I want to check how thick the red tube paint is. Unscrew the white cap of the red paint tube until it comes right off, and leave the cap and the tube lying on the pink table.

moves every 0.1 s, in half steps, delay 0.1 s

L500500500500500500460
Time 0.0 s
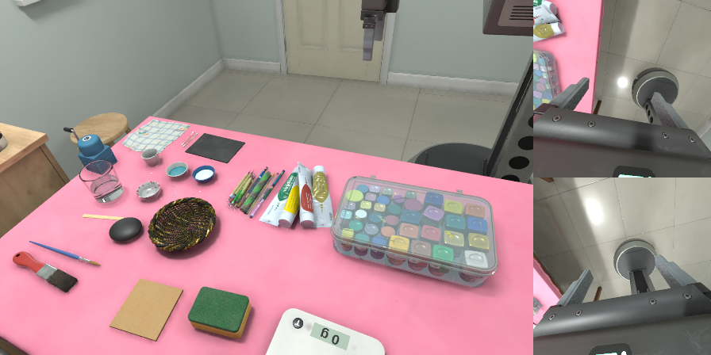C542 R584567560500600500541500591110e648483590 L555587454500600500541500591110e603506416

L498500496500506500460e503494503
L495500491500514500460e509486505
L488498480502530501460e513486503
L483496468504550501460e514494496
L476496454507568501462
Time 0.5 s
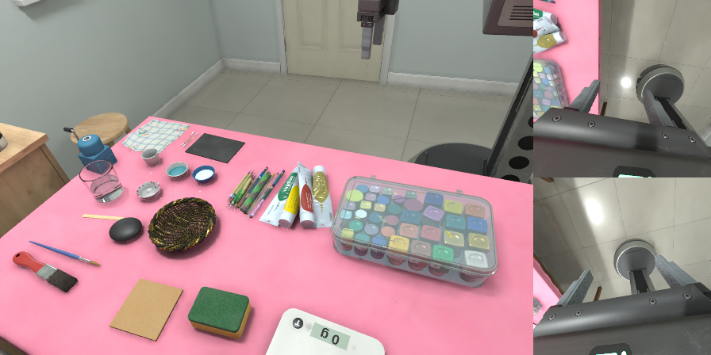C542 R584567561500600500541500591110e648484589 L553586450500600501558499581061e605504416

L472498443507582501500
L467500436506592502500
L465498435506598502500
L467498436507596501500
L468500435506598499500
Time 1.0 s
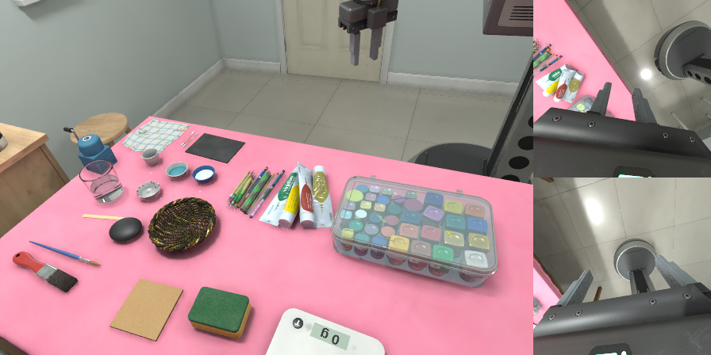C542 R584567560500600500541500591110e648484589 L545586435503600507598496517038e604503417

L469502433504596498500
L468504432504598498500
L468504432504598495500
L468506432504598495500
L469506431502596494500
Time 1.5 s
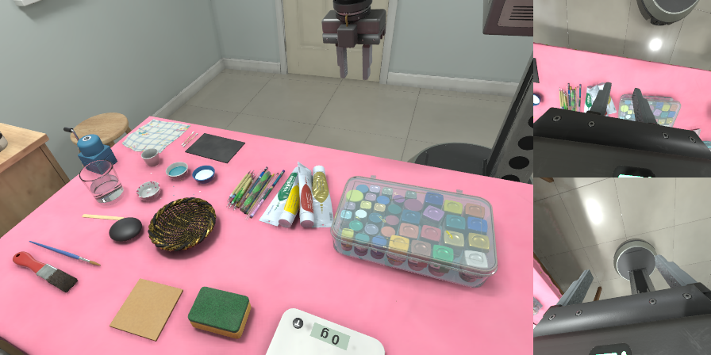C542 R584567560500600500541500591110e648483589 L537587418513599505578493438038e592502431

L469508431501596496500
L469512428499596494500
L467514429499596494500
L466516428497596495500
L464516427497598495500
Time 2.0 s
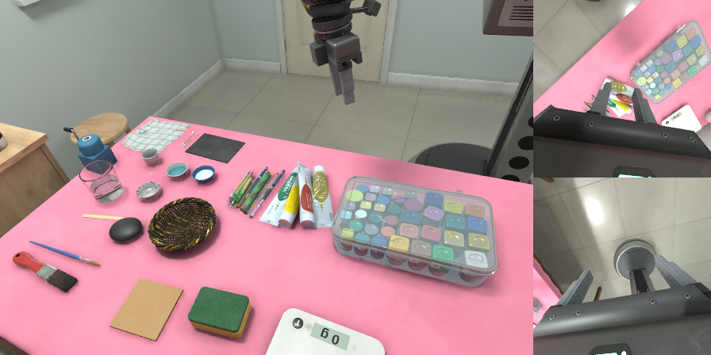C542 R584567560500600500541500591110e648484589 L528590400518598492507491401038e579510442

L464518427495596496500
L464520427495596496500
L463522428494596498500
L462524427493596499500
L460524429493596502500
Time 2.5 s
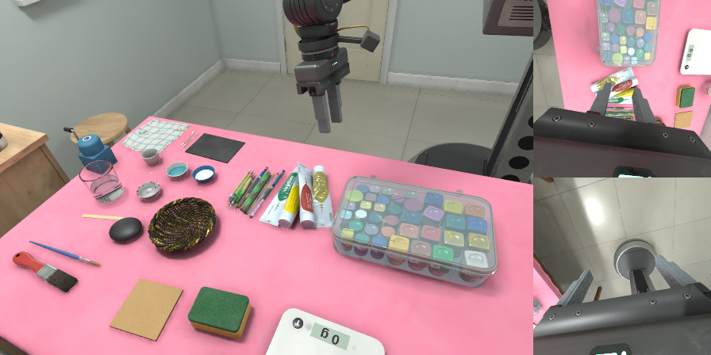C542 R584567560500600500541500591110e648484589 L519594382509596475430488430038e574519440

L459524430493594502500
L461522437493588502500
L466522446495576503500
L476516460497558503500
L484510472497540503500
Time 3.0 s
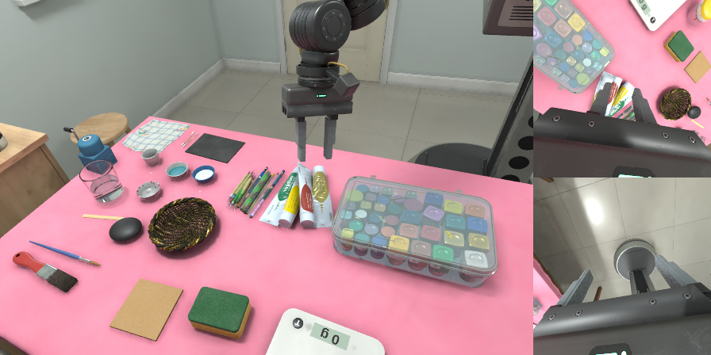C542 R584567560500600500541500591110e648484589 L510600368490595471401487492038e575528431

L490504484499522502500
hold
hold
hold
R502504501 L502504501
R502514501e500514500 L502516501e502510501
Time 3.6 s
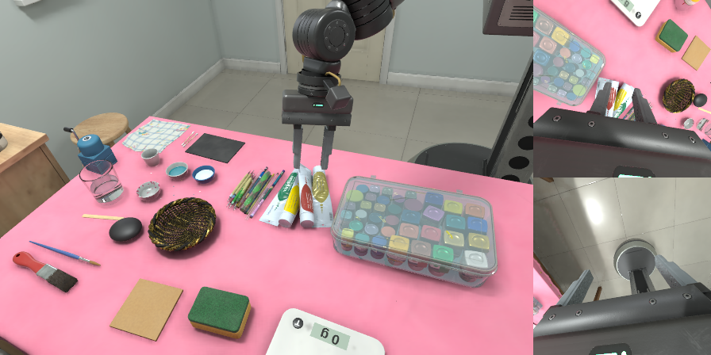C542 R584567560500600500541500591110e648484589 L509600366486595472401486502038e576530428

R502530501e500532500 L500532500e502528501
R500546500e500544500 L500546500e500544500
R498556499e496548502 L500556500e499550502
R500552500e497546500 L500552500e499546502
R502548501e499546502 L500548500e499544502
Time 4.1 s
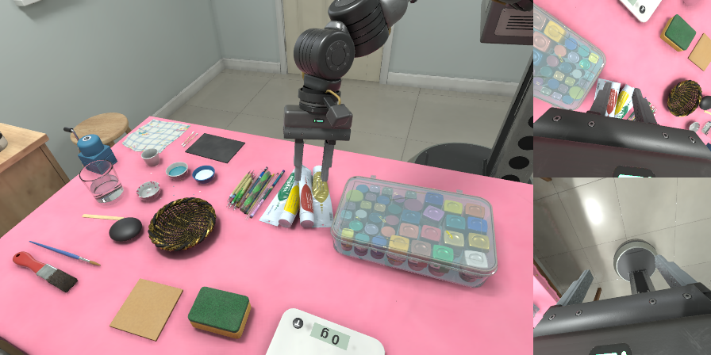C542 R584577560500600500541500591110e648494590 L509611366487595472401486502038e576540428

R502544501e500544500 L500540500e499542502
R502542501e500544500 L502540501e499544502
R500542500e500544500 L500542500e499542502
R500542500e500544500 L500544500e500542500
R500542500e500544500 L500542500e500542500
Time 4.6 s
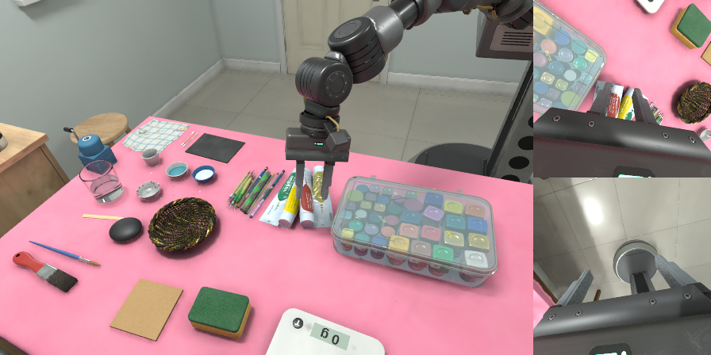C542 R584588560500600500541500591110e648504590 L509622366486595472401486502038e576551428

R500540500e503542500 L502538501e500540503
R502532501e504540498 L502530501e500538503
R502518501e507528498 L500516500e502524501
L500504500e502510501
hold
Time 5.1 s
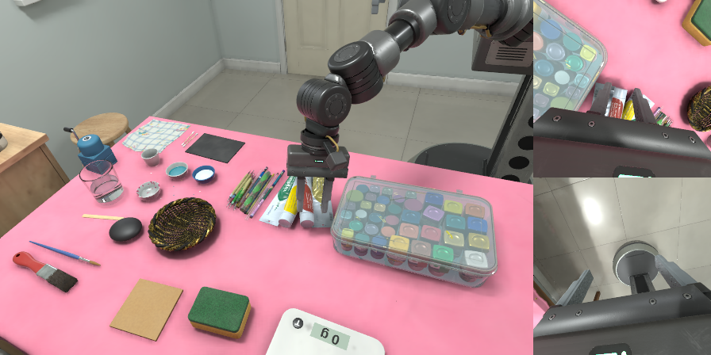C542 R584596560500600500541500591110e649512589 L509629366486595472401486502038e576559428

hold
hold
hold
R500500500 L497510503
L496522507
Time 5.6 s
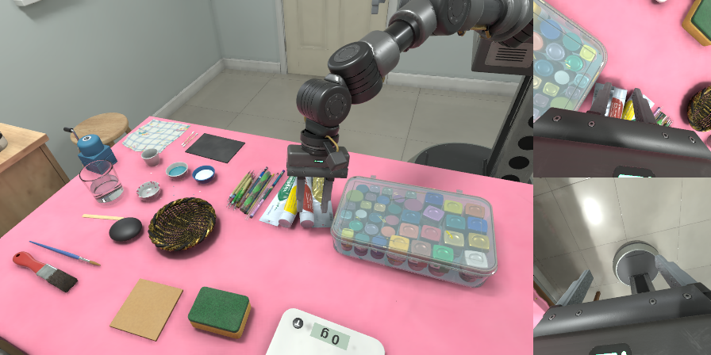C542 R584596560500600500541500591110e648512589 L509629366486595472401486502038e576559428

L493540512
L490550512
L492550509
L495542506
L496528505
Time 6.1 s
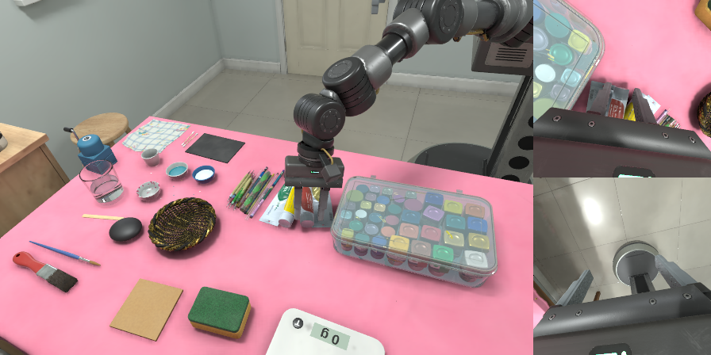C542 R584596560500600500541500591110e648512589 L507640368487595472401487502038e573565429

L497516503
L499506502
L500502500
hold
L500500500499500502462
hold
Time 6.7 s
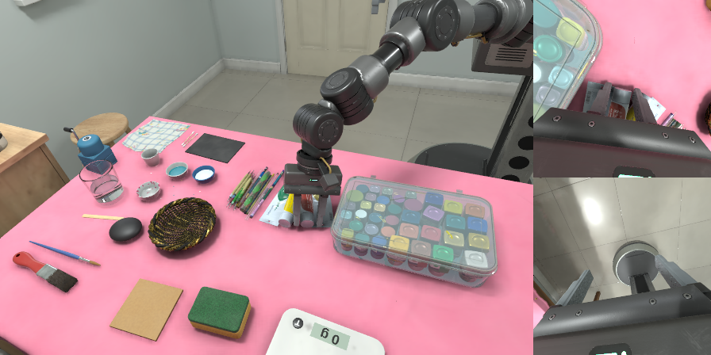C542 R584596560500600500541500591110e648512589 L507643368486595472401486502038e573566429

hold
hold
hold
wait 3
L502492501
L502482501
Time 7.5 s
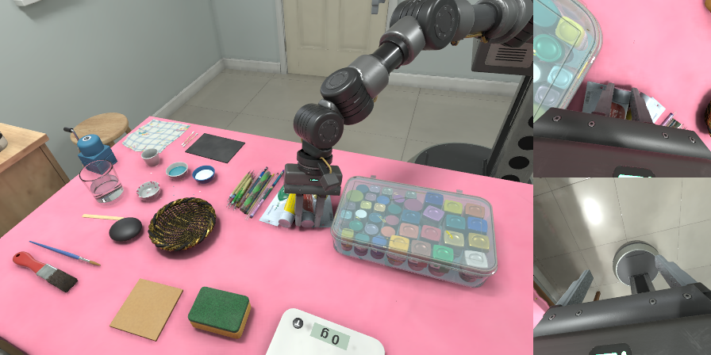C542 R584596560500600500541500591110e648512589 L507643368486595471401486502029e573565429

L502462501
L502446504501498498500
L509442515499488494500
L518452528499476489500
L527468543500466484500
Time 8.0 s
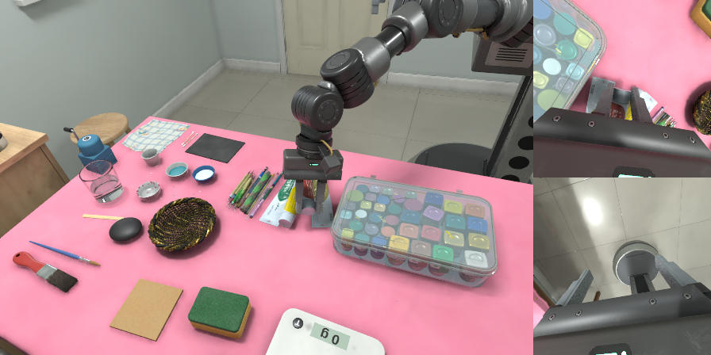C542 R584596560500600500541500591110e648512589 L508632371491595470401489494029e573559433

L533482551500456482500
L537490556500452482500
L538494557501450480500
L538496557504452480500
L537498559505452478500
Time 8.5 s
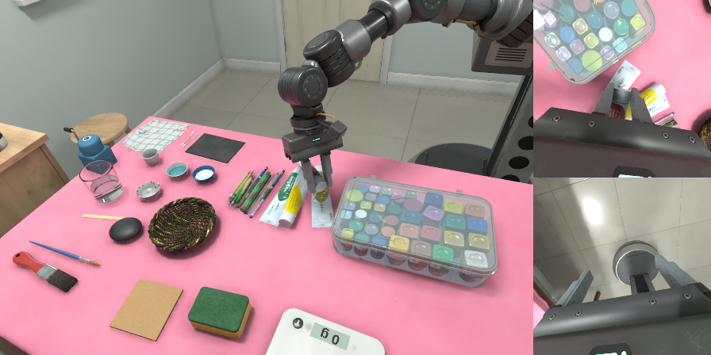C542 R584596560500600500541500591110e648512589 L517629384518594472410504456029e569556443

L537500559507452479500
L536500560508450481500
L537502562510450482500
L536500560511452483500
L536500560513452485500
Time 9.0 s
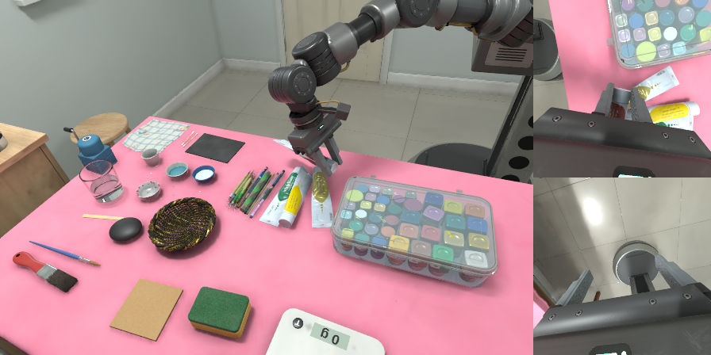C542 R584596560500600500541500591110e648512589 L526629399540591491438520425029e567559445

L536500560513450485500
L536502560514450486500
L536502560516452487500
L535500562519452490500
L535500562518452491500e522478467
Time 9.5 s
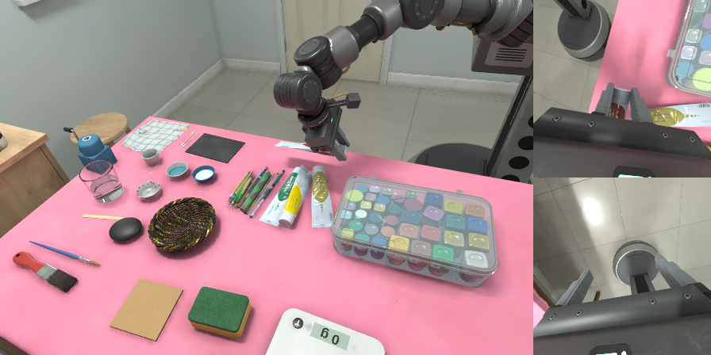C542 R584596560500600500541500591110e648512589 L535630414548585521476536410029e569557441

L533500561519450492500e530476460
L531502559518450494500e540476445
L531504559519452495500
L531506559520452498500
L531508559521452499500
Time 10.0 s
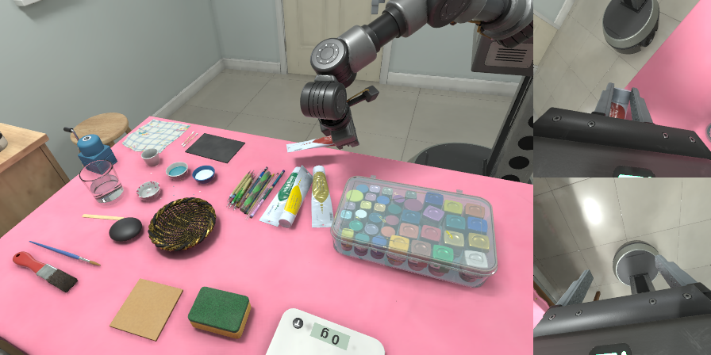C542 R584596560500600500541500591110e648512589 L543631429536577552517550415029e581551426

L530510558518454500500
L523520547516462500500
L516530537513472500500
L508538522507484501500
L504538511
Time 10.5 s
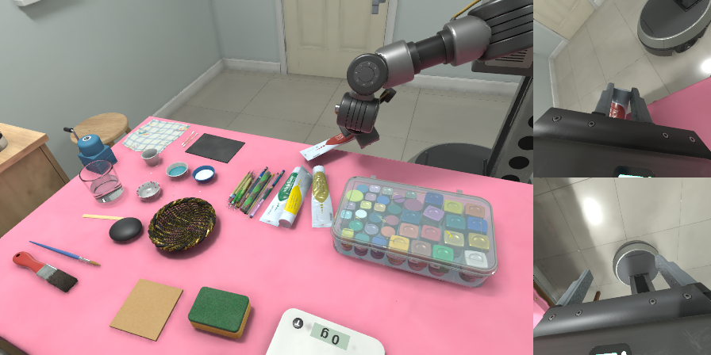C542 R584596560500600500541500591110e648512589 L548637439519569570540559430029e599564402

L500528503
L500516500
L500506500
hold
hold
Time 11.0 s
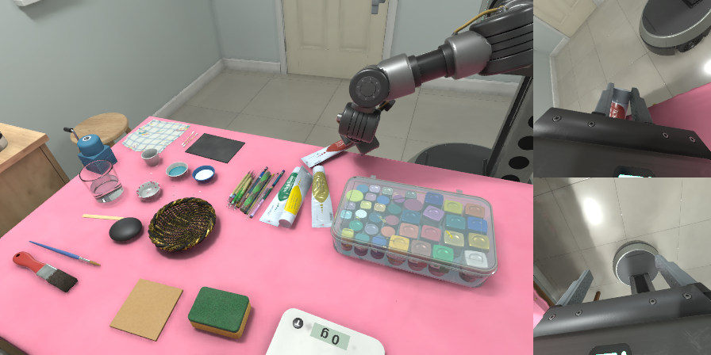C542 R584596560500600500541500591110e648512589 L548641440518570569540559430029e599567401

hold
L500498497
L498498493
L498498490
L497500487
hold
